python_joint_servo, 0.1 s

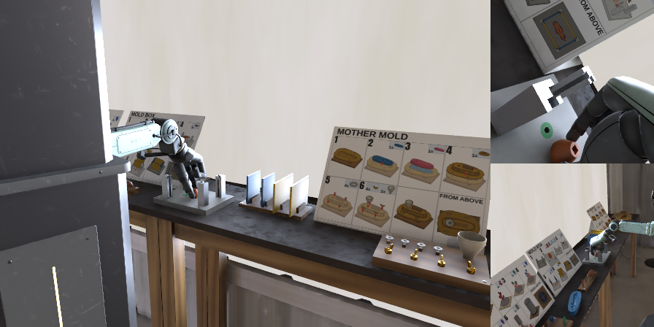R joints 76 5 88 2 -51 -26, 225 -541 40, -20 -19 -96, 57 -82 5, 17, tips 19 30 149, 21 78 151, 9 53 80, -13 50 71. Torso joints 822. Base. Camera -681 118 402, 69 -69 -23, -70 -71 1
arm.servo_j([1.320, 0.095, 1.543, 0.027, -0.898, -0.454])
arm.gripper.move(0.017)
arm.move_thumb(0.019, 0.030, 0.149)
arm.move_index(0.021, 0.078, 0.151)
arm.move_middle(0.009, 0.053, 0.080)
arm.move_ring(-0.013, 0.050, 0.071)
torso.move(0.822)
base.move(0.000, 0.000, 0.000)

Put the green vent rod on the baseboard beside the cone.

arm.gripper.move(0.024)
arm.move_thumb(0.019, 0.024, 0.149)
arm.move_index(0.020, 0.085, 0.150)
arm.move_middle(0.008, 0.053, 0.081)
arm.move_ring(-0.014, 0.050, 0.073)
